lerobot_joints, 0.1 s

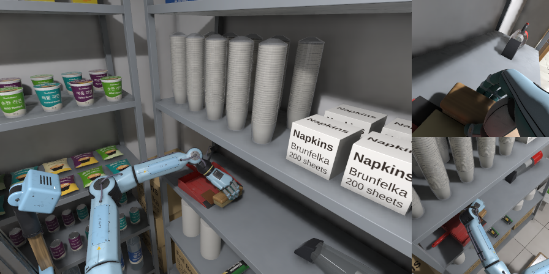R joints -78 77 -100 92 41 60 72, 852 144 44, 37 -9 -92, 23 -96 19, 54, tips 15 10 124, 21 80 125, 4 78 126, -13 76 122, -27 75 109. Torso joints 497. Camera 229 -498 741, 54 72 -43, 80 -60 1
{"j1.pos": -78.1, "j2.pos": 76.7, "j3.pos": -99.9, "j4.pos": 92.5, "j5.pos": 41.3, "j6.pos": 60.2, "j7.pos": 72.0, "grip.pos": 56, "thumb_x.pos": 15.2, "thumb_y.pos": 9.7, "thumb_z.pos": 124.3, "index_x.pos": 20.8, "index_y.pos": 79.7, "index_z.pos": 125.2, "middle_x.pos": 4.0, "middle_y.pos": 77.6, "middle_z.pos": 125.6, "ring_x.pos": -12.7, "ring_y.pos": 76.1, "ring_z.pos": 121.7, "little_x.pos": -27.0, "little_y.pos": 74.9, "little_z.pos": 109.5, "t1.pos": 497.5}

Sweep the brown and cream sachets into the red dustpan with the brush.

{"j1.pos": -79.3, "j2.pos": 78.7, "j3.pos": -101.3, "j4.pos": 88.2, "j5.pos": 39.6, "j6.pos": 64.2, "j7.pos": 75.2, "grip.pos": 41, "thumb_x.pos": 15.4, "thumb_y.pos": 50.7, "thumb_z.pos": 114.3, "index_x.pos": 20.6, "index_y.pos": 63.1, "index_z.pos": 122.4, "middle_x.pos": 4.8, "middle_y.pos": 59.2, "middle_z.pos": 120.5, "ring_x.pos": -11.6, "ring_y.pos": 70.0, "ring_z.pos": 120.6, "little_x.pos": -27.1, "little_y.pos": 73.4, "little_z.pos": 109.5, "t1.pos": 497.7}
